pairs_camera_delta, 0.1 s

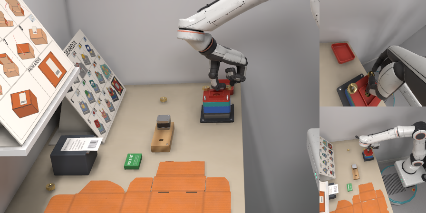R 242 -65 1871, 12 88 47, 90 -30 32, 6, tips 24 46 154, 26 85 156, 9 63 96, -14 59 85, -31 57 77. Base. Camera 1677, -9 -89 -44

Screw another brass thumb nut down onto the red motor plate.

position x=-2 y=+2 z=+2 rotation rx=+1.9 ry=+26.4 rz=+13.0 grip=-6 thumb thumb_x=+2 thumb_y=+8 thumb_z=-3 index index_x=+1 index_y=-7 index_z=-3 middle middle_x=+0 middle_y=+0 middle_z=-3 ring ring_x=-1 ring_y=+1 ring_z=-2 little little_x=+0 little_y=+0 little_z=-1 | base forward=+0 left=+0 turn_left=+0.0
